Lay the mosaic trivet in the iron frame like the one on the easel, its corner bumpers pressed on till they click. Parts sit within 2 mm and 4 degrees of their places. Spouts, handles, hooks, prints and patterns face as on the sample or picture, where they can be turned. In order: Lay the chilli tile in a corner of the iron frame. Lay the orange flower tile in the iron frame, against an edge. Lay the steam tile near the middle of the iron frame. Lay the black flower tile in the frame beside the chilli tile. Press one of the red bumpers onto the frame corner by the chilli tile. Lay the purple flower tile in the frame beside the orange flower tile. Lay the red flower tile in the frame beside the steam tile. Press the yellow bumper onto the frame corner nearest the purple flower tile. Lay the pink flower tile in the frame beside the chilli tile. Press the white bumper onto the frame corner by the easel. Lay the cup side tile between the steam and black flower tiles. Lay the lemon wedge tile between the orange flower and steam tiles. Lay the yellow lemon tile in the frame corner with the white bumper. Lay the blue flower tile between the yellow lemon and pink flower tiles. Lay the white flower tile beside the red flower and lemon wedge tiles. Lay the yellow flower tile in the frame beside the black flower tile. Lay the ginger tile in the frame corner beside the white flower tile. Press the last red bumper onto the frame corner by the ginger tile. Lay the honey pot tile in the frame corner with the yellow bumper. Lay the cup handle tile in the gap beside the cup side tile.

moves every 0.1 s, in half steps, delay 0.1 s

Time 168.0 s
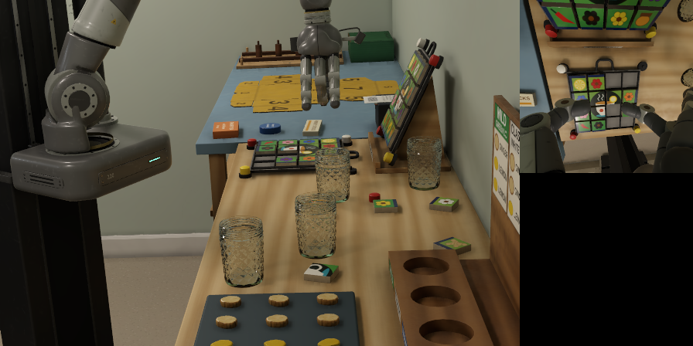C517 R534607722506599489485490402048t500463658i530624657m500534660r470625657e449501685

R549480406498512490500
R549488406498510490500
R550492403495510489500
R551494405495512489500
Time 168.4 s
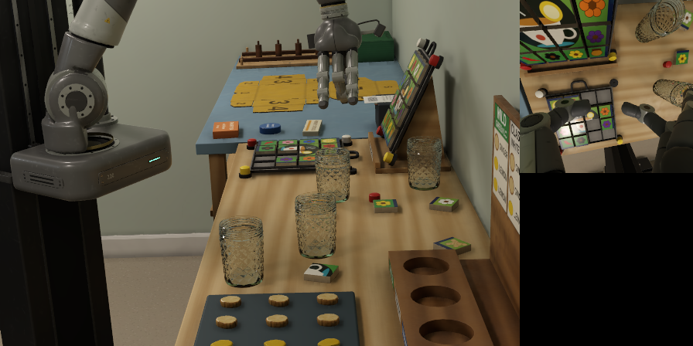C517 R545603701512598486476489404048t500463658i530624657m500534660r470625657e450500680

R551498405497512488500
R548502404498512490500
R548504404498512490500
R551506405499510488500
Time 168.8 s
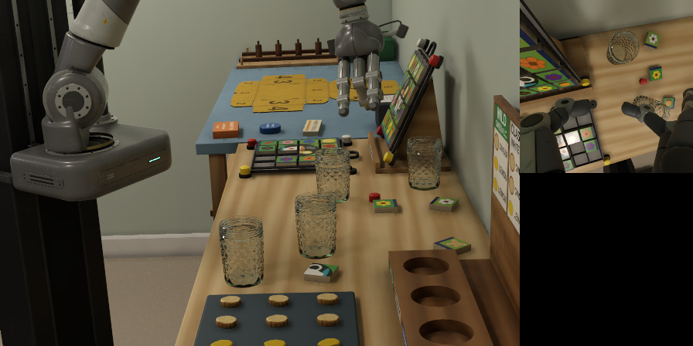C517 R556603680517597483466489406048t500463658i530624657m500534660r470625657e453502676

R549512406499510488500
R549518406497510488500
R546524410497510488500
R543528417499510488500
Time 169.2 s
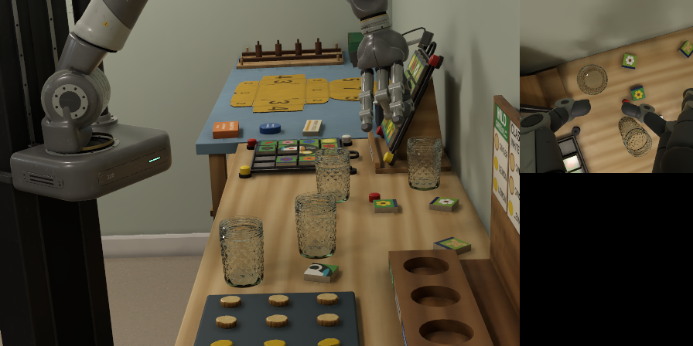C517 R567606659524595480459491409048t500463658i530624657m500534660r470625657e459506671

R535528432500508490500
R524526449498506492500
R518524465499504494500
R514524474499504496500
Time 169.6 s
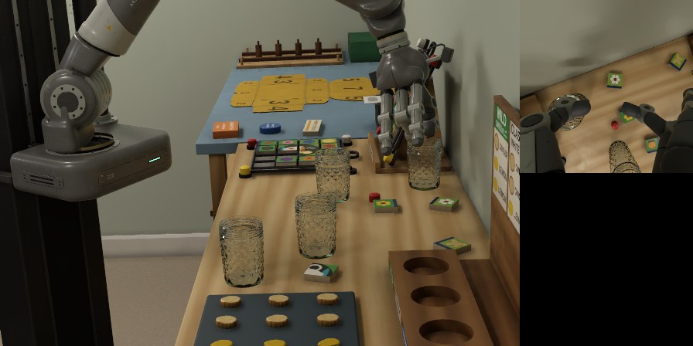C517 R574612645528593478453493412048t500463658i530624657m500534660r470625657e465510667

R514524474499504496500
R513524476
R509528479499502496500
R510530481
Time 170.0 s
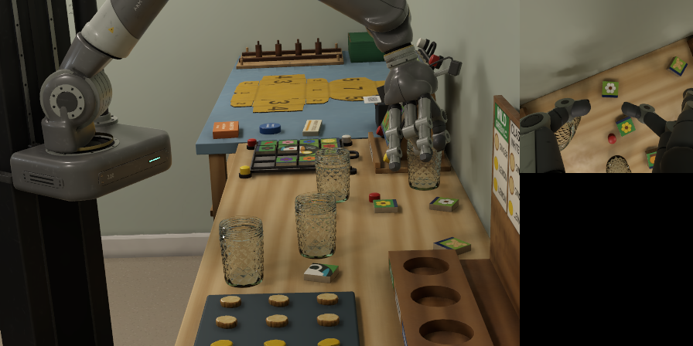C517 R577618640529593477451494413048t500463658i530624657m500534660r470625657e468513665

R508532484501502498500e515514484
R507532486
R503534489500502498500
R503536495
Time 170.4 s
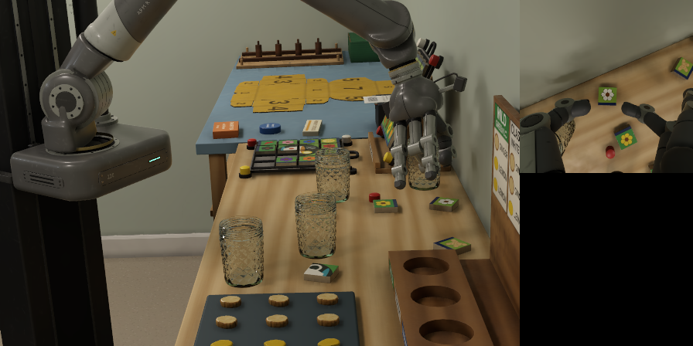C517 R579625636531592477450495414048t500463658i530624657m500534660r470625657e471516663

R503532497
R501526498
R500516500
hold
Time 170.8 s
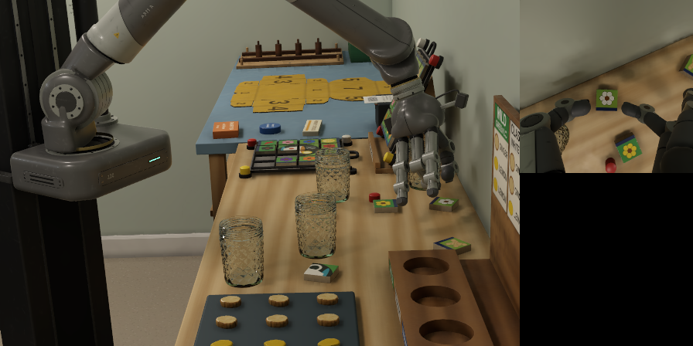C517 R580632635531592477449495414048t500463658i530624657m500534660r470625657e474518663

hold
hold
hold
R499504496500494500500
R499510494500488498500
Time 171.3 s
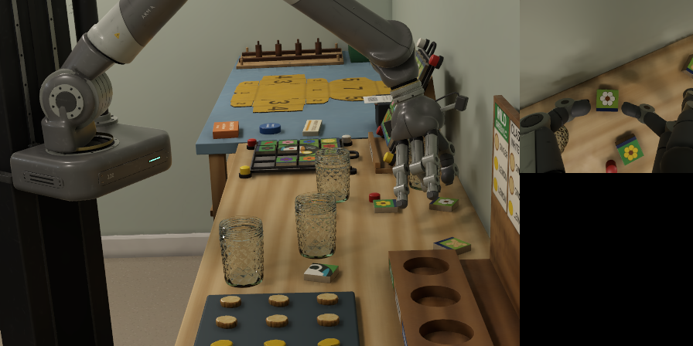C517 R580632635531592477450495414048t500463658i530624657m500534660r470625657e474518663

R499520494500486498500
R499528496500486500500
R499530496500492500500
R500524498
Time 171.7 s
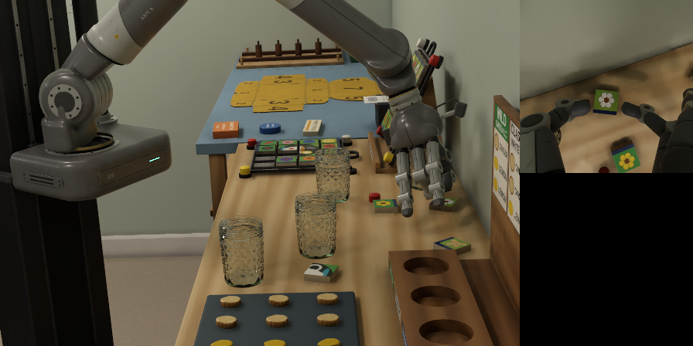C517 R580637634534592480459495409048t500463658i530624657m500534660r470625657e475519660

R498512500
hold
R500500498
hold
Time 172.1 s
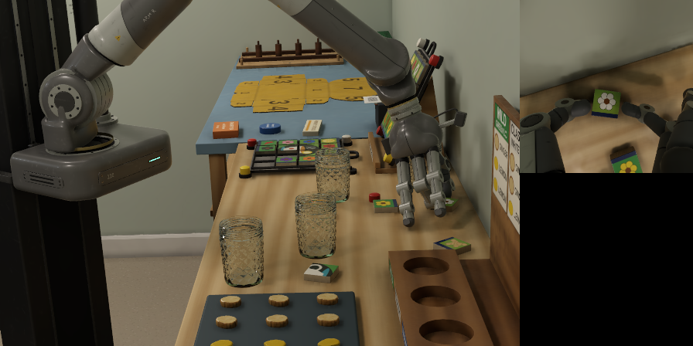C517 R579639634534592480459495409048t500463658i530624657m500534660r470625657e475520660

Rt500504500m500496500
Rt500505500m500495500
Rm500495500
Rt500505499m500495500
Rt500501500m500500501
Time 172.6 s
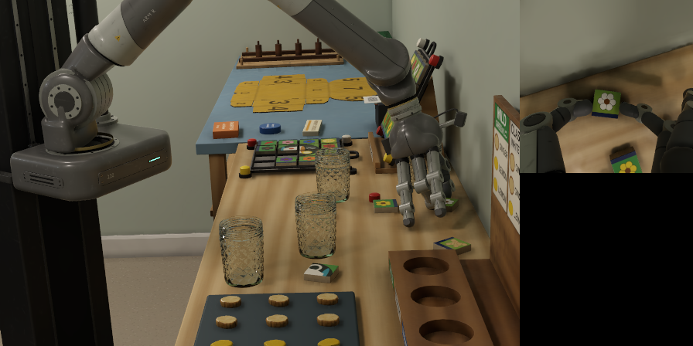C517 R580639634534592480459495409039t500467658i530624657m500530660r470625657e475520660

Rt500504498i500498502m500494497r500497502
Rt500503499i500495505m500495498r500495504
Rt500504499i500493506m500495498r500494505
Ri500495504r500495504
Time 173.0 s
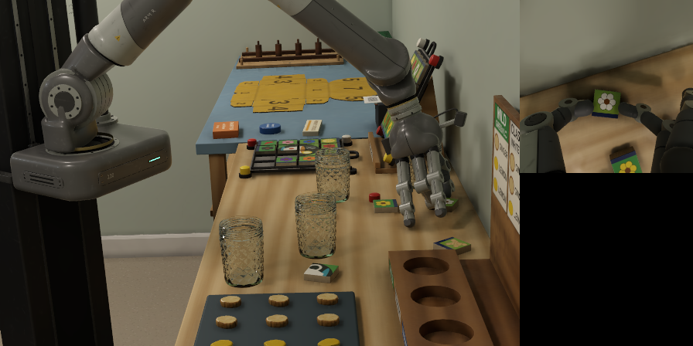C517 R580639634534592480459495409037t500468658i530621660m500529659r470621660e475520660

Rr500495504
Ri500498501
Ri500498502
R500498500
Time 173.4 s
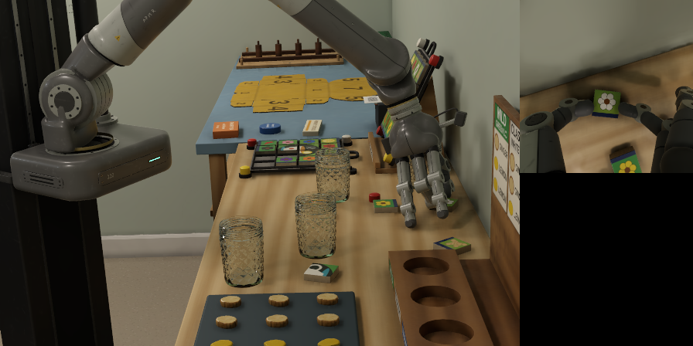C517 R579639634534592479459495409037t500469658i530617664m500529660r470618662e475520660

R500486500
R500468500i500502498
R498442500500498502500t500504499m500495499r500498502
R495424503501494504500i500501499m500494498r500496503
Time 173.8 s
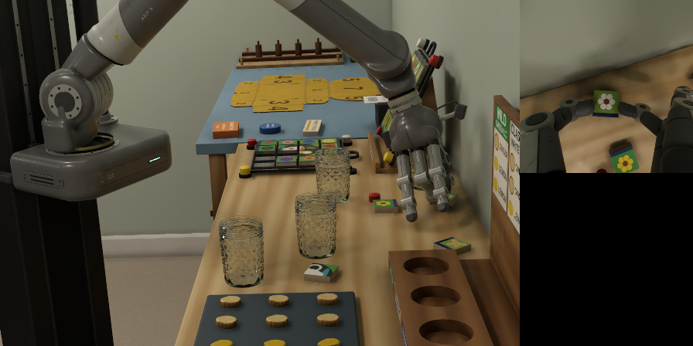C517 R579632634533592480459495409036t500469658i530615665m500528660r470615664e472517660

R489418507499490506500t500505498i500500499m500493498r500494504
R481426513499486511500t500506498i500499500m500491497
R470442522498478515500r500495503
R462460528498470519500t500507497m500490496r500495503
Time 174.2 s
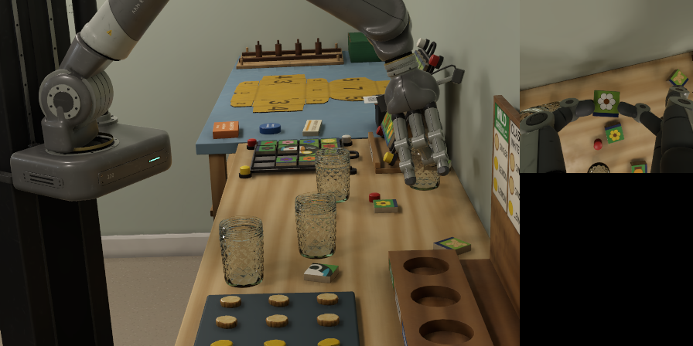C517 R575617637529594482471491405035t500469658i530609670m500528660r470609668e465511660

R456476531497468519500m500489496
R455490534496468517500t500508496m500488495r500497502e478486495
R454496538498464517500i500505496m500487495r500498501
R448500542498460517500t500509496m500486494r500498501
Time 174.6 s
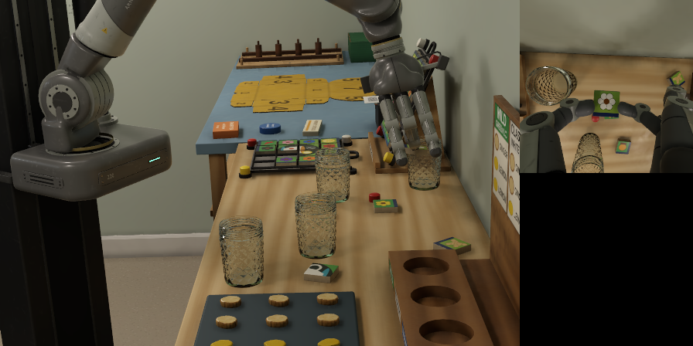C517 R565613645521597486497486401035t500469658i530608670m500528660r470605671e460507659

R440500556497450519500i500504497r500497501
R430500567498438523500t500510496m500485494r500497502
R427498572500432525500i500504497m500484493r500497502
R431500571501432522500
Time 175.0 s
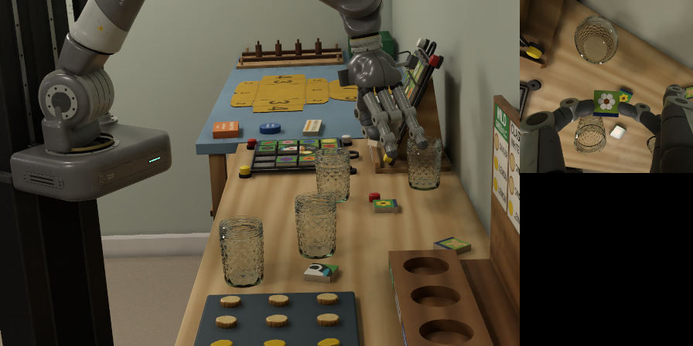C517 R550613659510599491543487410035t500469659i530607671m500528660r470602673e453503660

R439500569503434520500t500511495i500503498m500482492r500496502
R449500562502438518500
R460500553504444516500t500512494i500502498r500496502
R465500552506448515500
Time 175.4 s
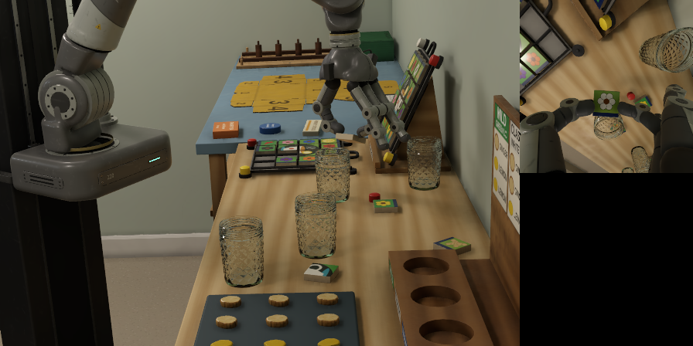C517 R538613672501600495580496440035t500469659i530606671m500528660r470598675e450501661

R467500551508448515500
R472500552508444515500i500504498r500498501
R474500554510438514500
R476500560514432513500
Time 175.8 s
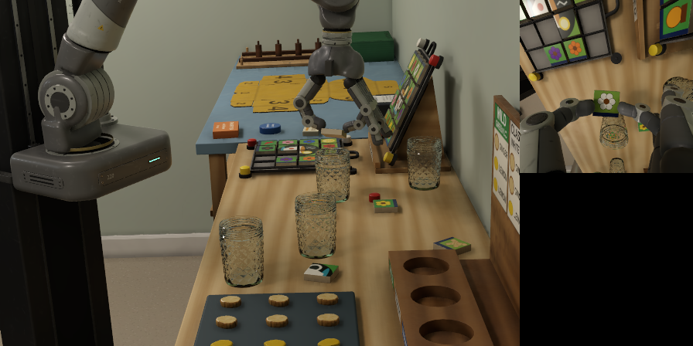C517 R532613684492600499598508480035t500469659i530606672m500528660r470596676e451501661

R482500560515430513500
R487500557515428513500i500499500r500499500e534520486
R495500555517430512500
R500500551521430511500i500497501
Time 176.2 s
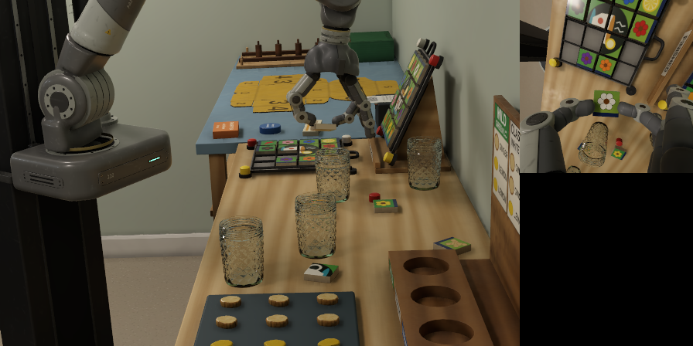C517 R528613697482598504592516535035t500469659i530606671m500528660r470595676e458505659

R505500552523430509500i500495503
R508502550525430508500i500494503
R513502546527430508500
R517506543526432506500
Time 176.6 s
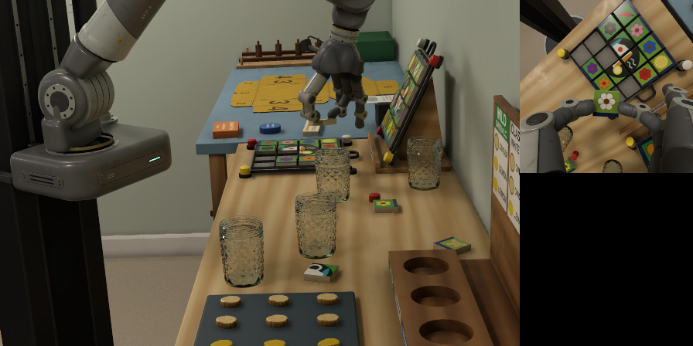C517 R530613708472595509559510580035t500469659i530600674m500528660r470595676e468514657

R518516541528434505500i500496502
R518532539530436505500
R516554531525448502500
R512568522516462500500
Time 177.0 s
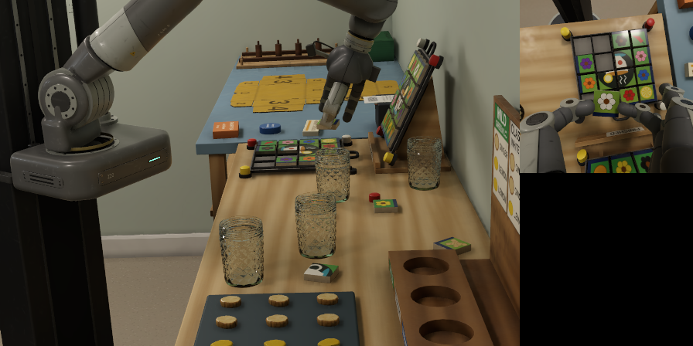C517 R534620717463592513517493598035t500469659i530596676m500528660r470595676e480526657

R505560511510480500500
R503542503504494501500
R500520498
Rt500509496i500498500m500487495r500499500
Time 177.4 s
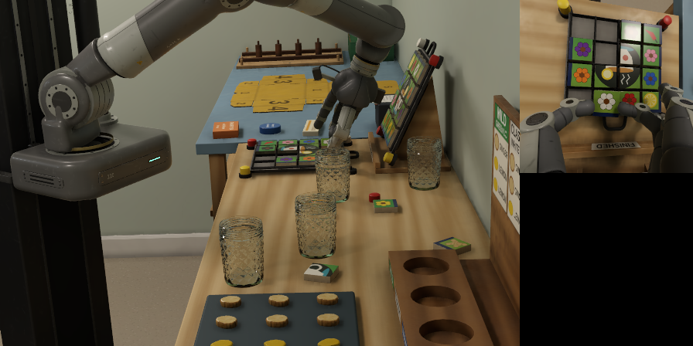C517 R534630718461591513507489599035t500469659i530596676m500528660r470595676e485532657

R500498500t500506497m500491497r500499501
hold
hold
hold
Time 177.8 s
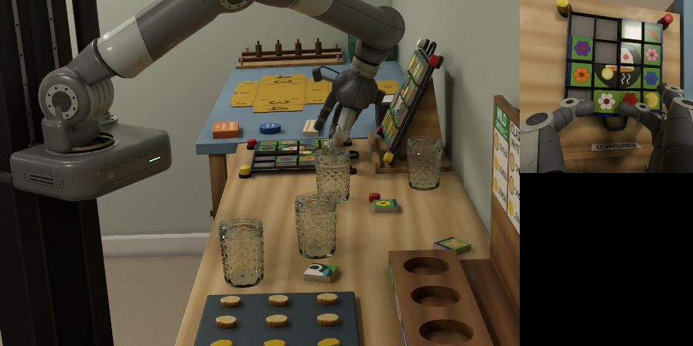C517 R535630718461591513507489599035t500470658i530594676m500528660r470594677e485532657

Ri500506497r500508496
Ri500511495r500511495
Ri500511495r500511494
Ri500510494r500510494
Ri500510494r500510493
